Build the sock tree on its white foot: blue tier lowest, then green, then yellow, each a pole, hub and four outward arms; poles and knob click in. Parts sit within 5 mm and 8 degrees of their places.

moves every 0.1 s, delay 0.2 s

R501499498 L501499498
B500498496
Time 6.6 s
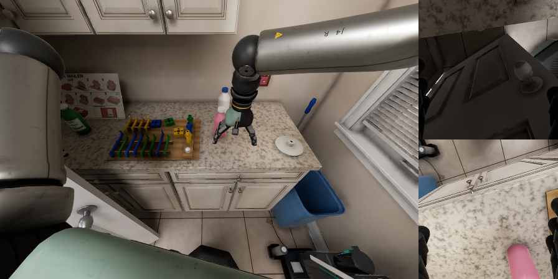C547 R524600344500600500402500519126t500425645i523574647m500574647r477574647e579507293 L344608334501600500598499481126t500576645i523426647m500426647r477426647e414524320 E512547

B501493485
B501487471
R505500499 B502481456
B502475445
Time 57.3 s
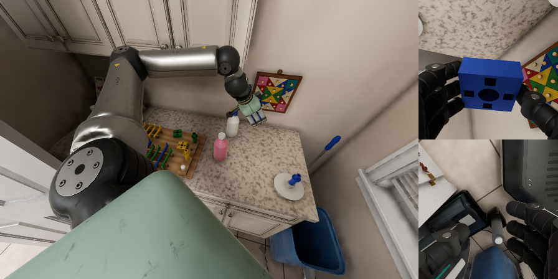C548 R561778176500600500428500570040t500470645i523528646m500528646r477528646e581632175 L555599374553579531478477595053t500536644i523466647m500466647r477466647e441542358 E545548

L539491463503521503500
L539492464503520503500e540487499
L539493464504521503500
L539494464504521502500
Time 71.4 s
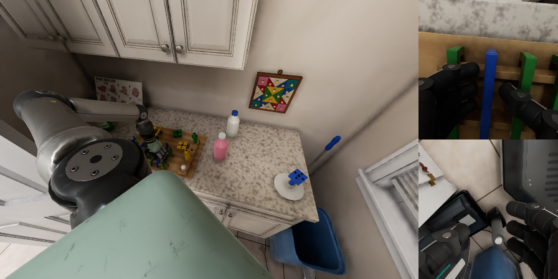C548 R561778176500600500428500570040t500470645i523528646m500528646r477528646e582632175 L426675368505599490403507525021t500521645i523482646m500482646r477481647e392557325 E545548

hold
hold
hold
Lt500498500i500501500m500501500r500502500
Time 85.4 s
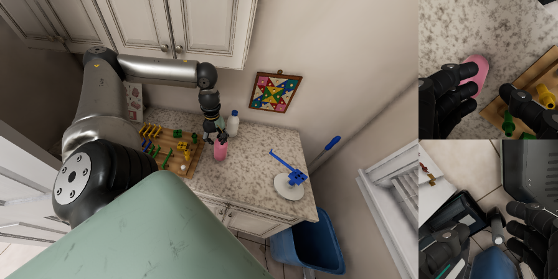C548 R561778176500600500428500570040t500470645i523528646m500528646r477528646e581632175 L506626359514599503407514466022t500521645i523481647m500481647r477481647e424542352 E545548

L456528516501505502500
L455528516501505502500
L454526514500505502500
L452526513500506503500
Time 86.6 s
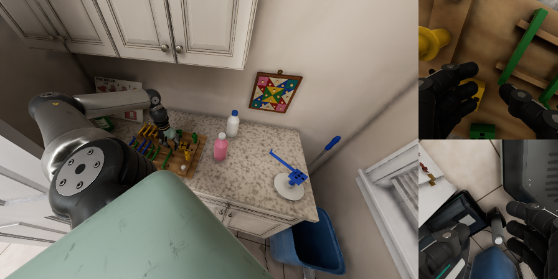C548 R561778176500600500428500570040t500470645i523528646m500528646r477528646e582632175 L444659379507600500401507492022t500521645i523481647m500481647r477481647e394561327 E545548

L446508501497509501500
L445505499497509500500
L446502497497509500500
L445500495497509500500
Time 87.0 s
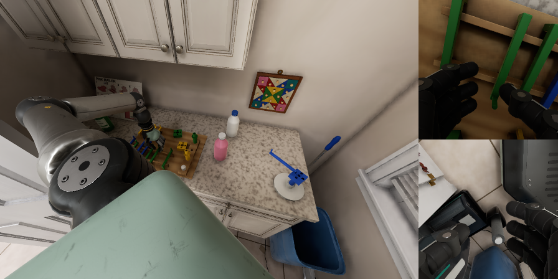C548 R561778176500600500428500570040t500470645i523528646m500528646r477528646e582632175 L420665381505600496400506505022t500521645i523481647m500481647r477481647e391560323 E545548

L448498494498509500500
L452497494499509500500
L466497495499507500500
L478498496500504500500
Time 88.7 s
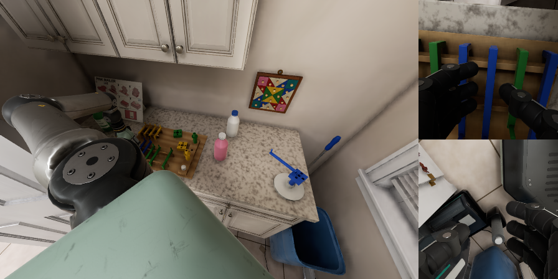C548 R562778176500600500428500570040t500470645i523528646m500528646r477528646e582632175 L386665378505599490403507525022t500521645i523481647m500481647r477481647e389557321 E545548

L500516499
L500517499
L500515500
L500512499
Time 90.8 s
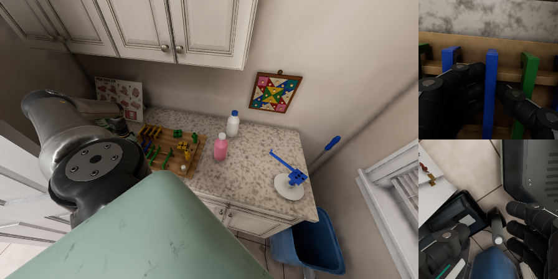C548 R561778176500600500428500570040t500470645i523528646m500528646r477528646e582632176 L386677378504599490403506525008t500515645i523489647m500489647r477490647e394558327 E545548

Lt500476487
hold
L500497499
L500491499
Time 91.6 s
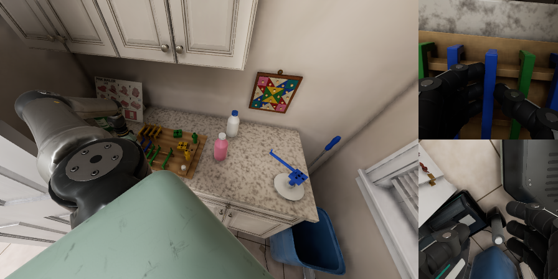C548 R562778176500600500428500570040t500470645i523528646m500528646r477528646e582632175 L386674378504599490403506525006t500513644i523489646m500490646r477490647e392557325 E545548

L542470497502516501500
L550476496502519502500
L552482496503520502500
L553486495503520502500e505491507
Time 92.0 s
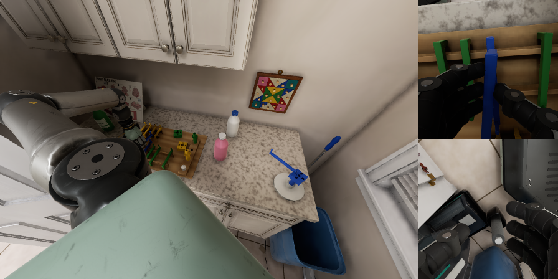C548 R562778176500600500428500570040t500470645i523528646m500528646r477528646e582632176 L401659378500600492410504543006t500513644i523489646m500490646r477490647e388554319 E545548

Re501500500 L555488493502521501500
L556491490501521501500
L554492488500520501500
L554494486500521500500
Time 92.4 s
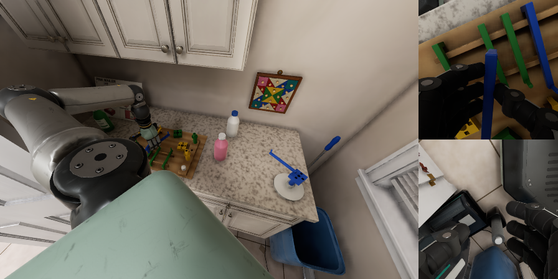C548 R561778176500600500428500570040t500470645i523528646m500528646r477528646e581632176 L424653375495600497428499569006t500513644i523489646m500490646r477490647e390552322 E545548

L554496485500521500500
L553497483499521500500
L552498482499521500500
L552499481500522500500
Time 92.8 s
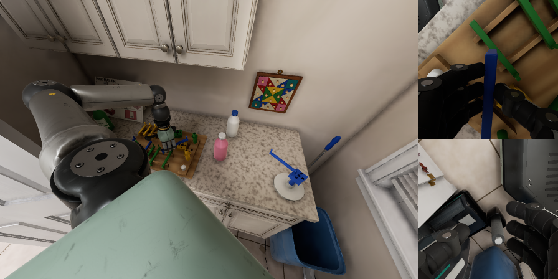C548 R561778176500600500428500570040t500470645i523528646m500528646r477528646e582632176 L445651370494600499450498586006t500513644i523489646m500490646r477490647e396553330 E545548

L553500479500523500500
L550501477500524500500
L550502476500525500500
L549503475500525500500e543505526
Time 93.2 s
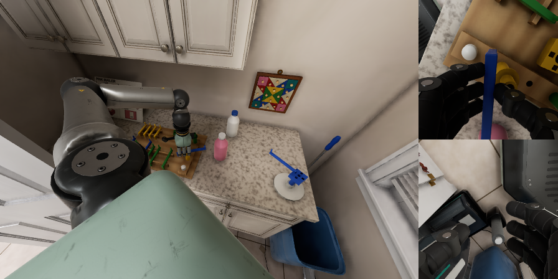C548 R561778176500600500428500570040t500470645i523528646m500528646r477528646e582632175 L470651361493600501486498599006t500513644i523489646m500490646r477490647e408556342 E545548

L549504474500526500500e550497526
L547503475500526500500e553493523
L545503475500526500500e555488520
L543502476500526500500e558484516
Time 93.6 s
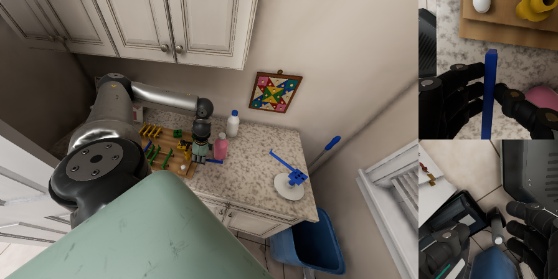C548 R561778176500600500428500570040t500470645i523528646m500528646r477528646e582632175 L492653351493600504525498597006t500513644i523489646m500490646r477490647e426558353 E545548

L543500477500526500500e560478511
L540499479500526500500e558484505
L539499481501526500500
L537498483501526500500
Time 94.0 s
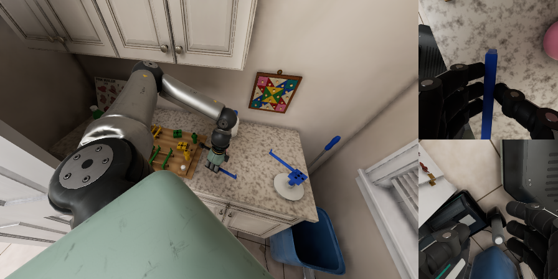C548 R561779176500600500428500570040t500470645i523528646m500528646r477528646e581632175 L511654341494600507560498580006t500513644i523489646m500490646r477490647e451552361 E545548

L536496485501526500500
L537495485501526500500
L536495486501526501500
L536495486501526501500
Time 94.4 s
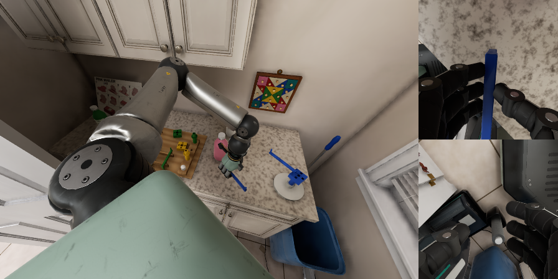C548 R561778176500600500428499570040t500470645i523528646m500528646r477528646e581632175 L527653334497599510587498550006t500513644i523489646m500490646r477490647e471549361 E545548

L537493487500526501500
L537492489500526501500e535491487
L538491490500526501500
L537490491500526502500
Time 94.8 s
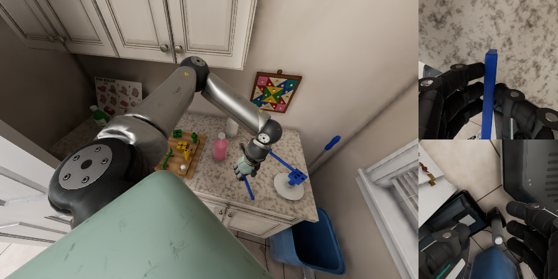C548 R561778176500600500428499570040t500470645i523528646m500528646r477528646e581632175 L543651329499599512599500512006t500513644i523489646m500490646r477490647e488548357 E545548

L539488491500527502500
L539487492500526502500
L539486492500526502500
L540485493500526502500
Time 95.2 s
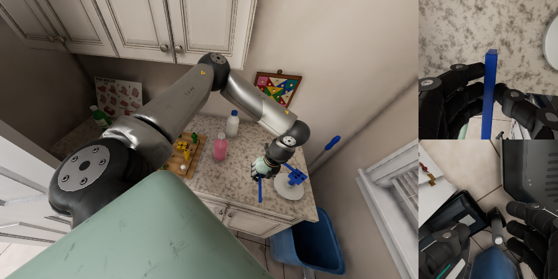C548 R561778176500600500428499570040t500470645i523528646m500528646r477528646e581632175 L560647325501599512596503473006t500513644i523489646m500490646r477490647e502543351 E545548

L540485494500526501500
L538487493500526501500
L538489494500526501500
L533495495500522500500
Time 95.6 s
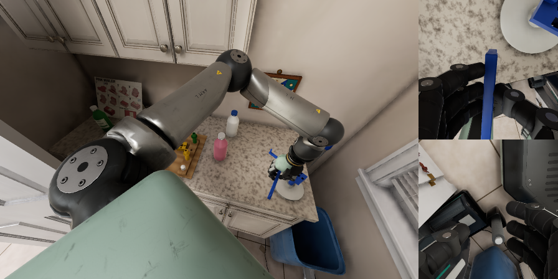C548 R561778176500600500428499570040t500470645i523528646m500528646r477528646e581632176 L579641323502599511578505438006t500513644i523489646m500490646r477490647e514539343 E545548

L526501496500518500500
L515508498500512500500
L508511499500507499500
L501507500
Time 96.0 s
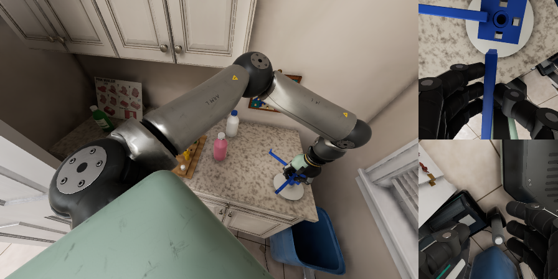C548 R560778176500600500428499570040t500470645i523528646m500528646r477528646e580632176 L591639321504599510557506418006t500513644i523489646m500490646r477490647e523538334 E545548

L499502500
hold
hold
hold
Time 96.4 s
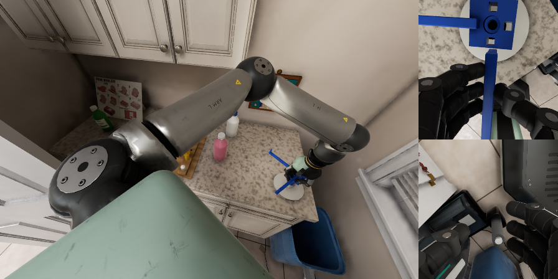C548 R560778176500600500428499570040t500470645i523528646m500528646r477528646e581632175 L594643320505599510552506415006t500513644i523489646m500490646r477490647e525540332 E545548

hold
L497499500500500501500
L495499501
hold
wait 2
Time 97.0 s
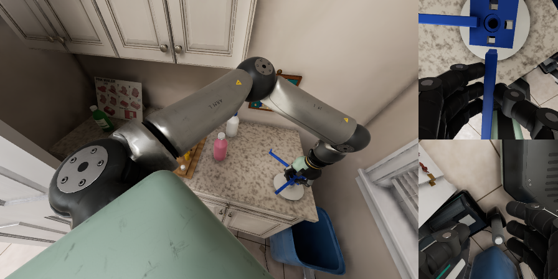C548 R560778176500600500428499570040t500470645i523528646m500528646r477528646e581632176 L593643320504599510552506415006t500513644i523489646m500490646r477490647e525540332 E545548

hold
L500501501
L501502502t500477488i500514494m500514493r500515493
L501502502500500501500
L501502502
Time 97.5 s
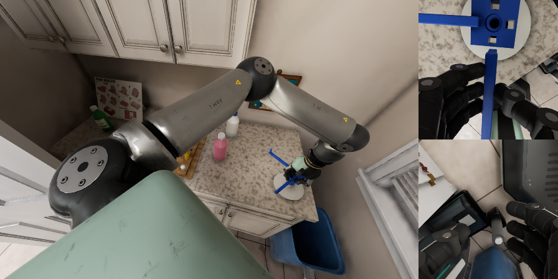C548 R560778176500600500428499570040t500470645i523528646m500528646r477528646e581632176 L593643321505599510552506415006t500513644i523489646m500490646r477490647e525540332 E545548

L502502502
L502502502501501501500
L501503502
L501503502
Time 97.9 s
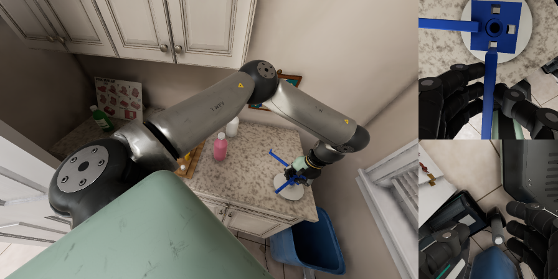C548 R560778176500600500428499570040t500470645i523528646m500528646r477528646e581632176 L595644322503599510552507415006t500513644i523489646m500490646r477490647e527541331 E545548

L501503502
L500503502
L499504501
L498505500
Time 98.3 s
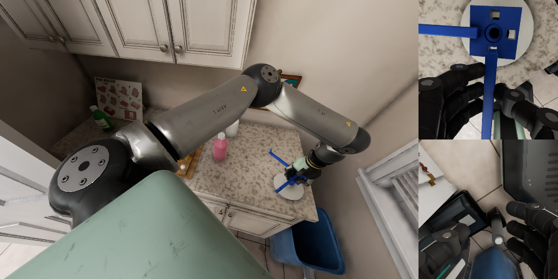C548 R560778176500600500428499570040t500470645i523528646m500528646r477528646e581632176 L596646323502599511551508414006t500513644i523489646m500490646r477490647e528543329 E545548

L498505499
L498504499
L498504500
L498504500
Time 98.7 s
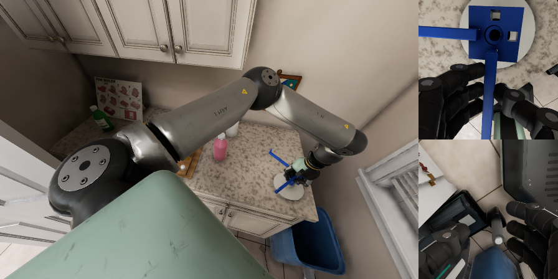C548 R560778176500600500428499570040t500470645i523528646m500528646r477528646e581632176 L596648323503599511551508414006t500513644i523489646m500490646r477490647e529544329 E545548

L498505500
L499504500501501500500
L499504500
L498504500500502500500
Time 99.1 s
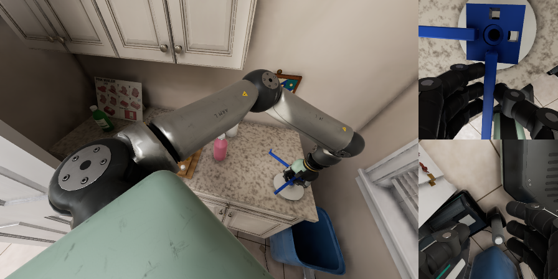C548 R560778176500600500428499570040t500470645i523528646m500528646r477528646e581632176 L596651323503599511551508414006t500513644i523489646m500490646r477490647e529546329 E545548

L498504501
L498503501
L498502500
L498499500
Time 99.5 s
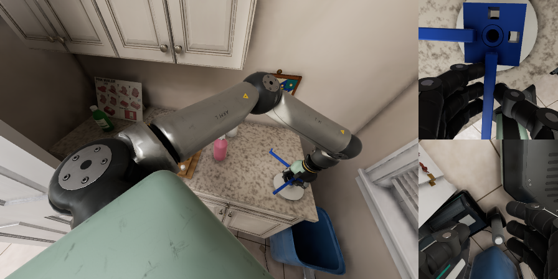C548 R560778176500600500428499570040t500470645i523528646m500528646r477528646e581632176 L596653323503599511549508413006t500513644i523489646m500490646r477490647e529547328 E545548

hold
hold
hold
hold
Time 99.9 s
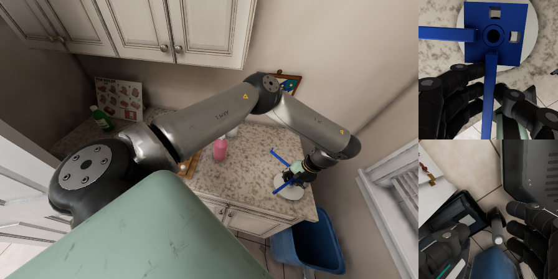C548 R561778176500600500428499570040t500470645i523528646m500528646r477528646e581632176 L596653323503599511549508413006t500513644i523489646m500490646r477490647e530547329 E545548

hold
Lt500480490i500511495m500511495r500513494
Lt500491497i500505498m500505498r500505498
Lt500501500i500499500m500499500r500499500
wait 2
Lt500500499i500499500m500499500r500499500
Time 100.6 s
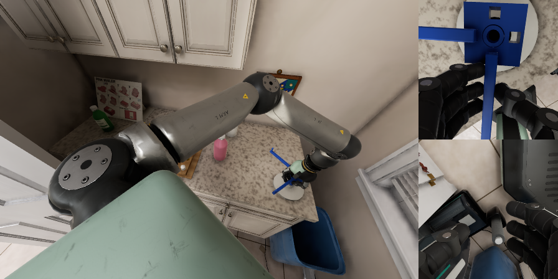C548 R560778176500600500428499570040t500470645i523528646m500528646r477528646e581632176 L596653323503599511549508413009t500515645i523488646m500488646r477489647e529547328 E545548

Lt500502500i500498500m500498500r500498500
Lt500506500i500494500m500494500r500493500
Lt500507500i500493500m500494500r500493499
Lt500505500i500495500
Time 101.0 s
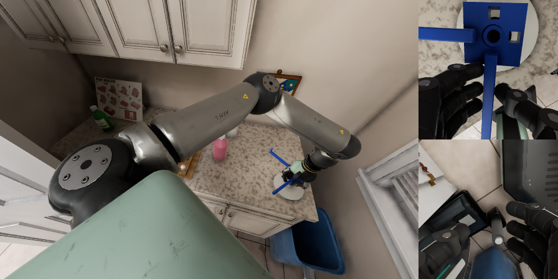C548 R560778176500600500428499570040t500470645i523528646m500528646r477528646e581632176 L596653323503599511549508413012t500516644i523486646m500487646r477487647e529547328 E545548

Lt500501500i500498500
Lr500499500
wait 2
L498493499
L498486500
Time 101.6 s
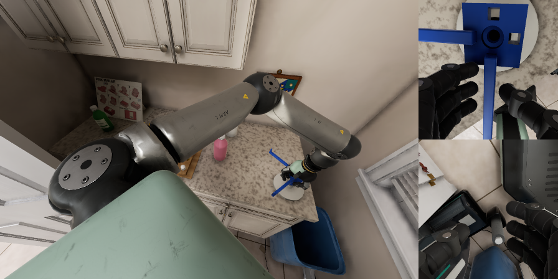C548 R560778176500600500428499570040t500470645i523528646m500528646r477528646e581632176 L596653323503599511549508413022t500521644i523481646m500481646r477481646e529547328 E545548

L494482501500498500500
L487482503500496500500
L474486507500491500500
L462491510500487500500
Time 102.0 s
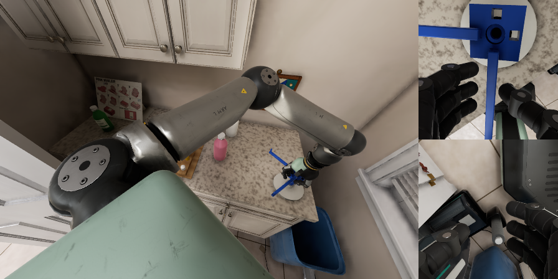C548 R560778176500600500428499570040t500470645i523528646m500528646r477528646e580632176 L595648323502599511550509414022t500521644i523481646m500481646r477481646e528544329 E545548

L454495512499484500500
L450498513499483500500
L449500513500483500500
L451500512500483500500
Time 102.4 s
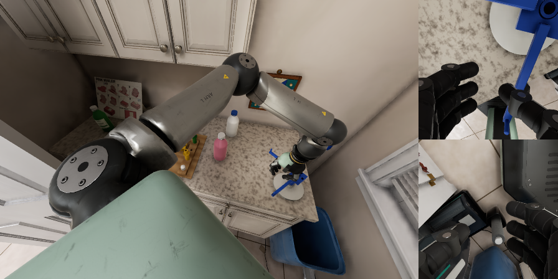C548 R560778176500600500428499570040t500470645i523528646m500528646r477528646e581632176 L579644327500599511567508426022t500521644i523481646m500481646r477481646e518540340 E545548

L454499511500483500500
L459499510500485501500
L470500507500490501500
L481500505500494500500
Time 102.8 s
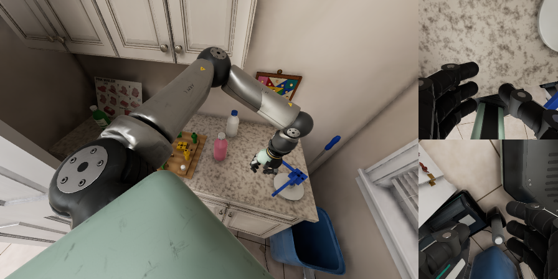C548 R561778176500600500428499570040t500470645i523528646m500528646r477528646e581632175 L561644332498599511582508443022t500521644i523481646m500481646r477481646e502540350 E545548

L491499502500497500500
L496499500
hold
hold
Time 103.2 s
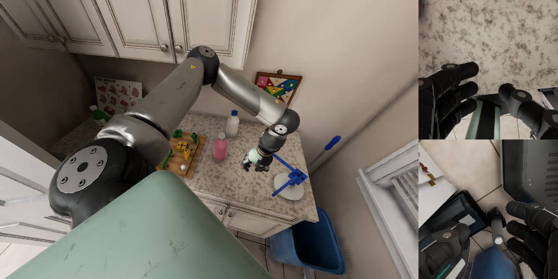C548 R561778176500600500428500570040t500470645i523528646m500528646r477528646e581632175 L552644334497599511588508452022t500521644i523481646m500481646r477481646e495540354 E545548

hold
B500500501
B500500511
B500501528
B500501545
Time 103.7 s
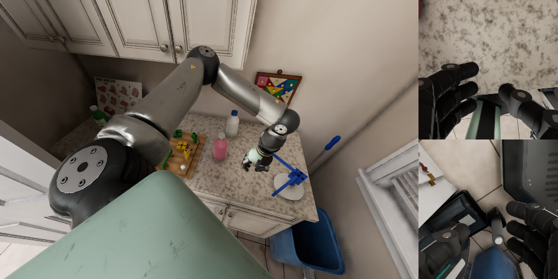C548 R561778176500600500428499570040t500470645i523528646m500528646r477528646e581632175 L552644334497599511588508452022t500521644i523481646m500481646r477481646e494540354 E545548

B500502554
B500502555
B500501545
B500501530
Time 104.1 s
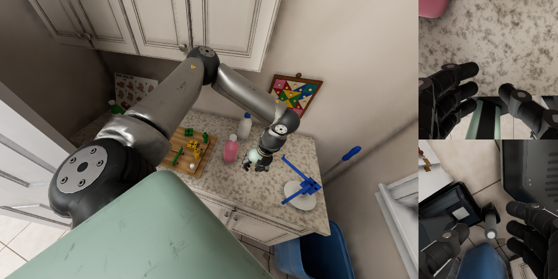C548 R560778176500600500428499570040t500470645i523528646m500528646r477528646e580632176 L551644335496599511588509452022t500521644i523481646m500481646r477481646e494540354 E545548

hold
hold
hold
hold
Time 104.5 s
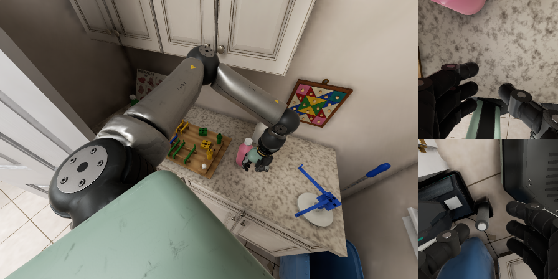C548 R561778176500600500428500570040t500470645i523528646m500528646r477528646e581632175 L552644334497599511588508452022t500521644i523481646m500481646r477481646e495540353 E545548

hold
hold
L498492500e500489498
L496484501500498500500e498480497
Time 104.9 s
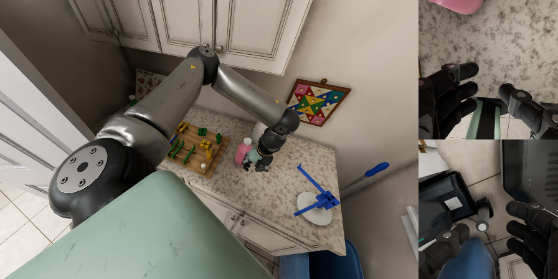C548 R561778176500600500428499570040t500470645i523528646m500528646r477528646e581632176 L552644335497599511587508452022t500521644i523481646m500481646r477481646e494540354 E545548

L491479506500493500500e490481500
L483480511500488500500e482488504
L474487519500481500500e474491507
L468495524500476499500e470490507
